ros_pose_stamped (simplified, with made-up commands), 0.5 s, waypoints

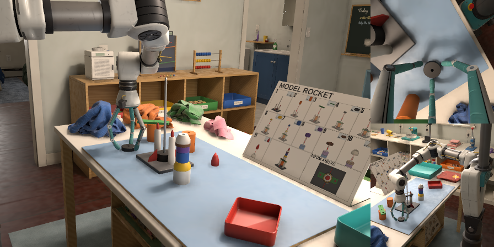R 515 22 26, 0 0 -100, -35 93 0, 59, tips 0 -36 200, 31 18 200, -31 18 200. Camera -2 -1073 456, 55 79 -27, 83 -56 4
pose: {position: {x: 0.5153, y: 0.0222, z: 0.0262}, orientation: {x: 0.180, y: -0.984, z: 0.001, w: 0.001}}
gripper: {position: 0.0585}
thumb: {thumb_x: 0.0000, thumb_y: -0.0357, thumb_z: 0.1996}
index: {index_x: 0.0309, index_y: 0.0176, index_z: 0.1997}
middle: {middle_x: -0.0310, middle_y: 0.0177, middle_z: 0.1996}

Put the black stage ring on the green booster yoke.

pose: {position: {x: 0.5161, y: 0.0220, z: 0.0217}, orientation: {x: 0.180, y: -0.984, z: 0.001, w: 0.001}}
gripper: {position: 0.0481}
thumb: {thumb_x: 0.0000, thumb_y: -0.0304, thumb_z: 0.1997}
index: {index_x: 0.0257, index_y: 0.0150, index_z: 0.1997}
middle: {middle_x: -0.0258, middle_y: 0.0151, middle_z: 0.1997}
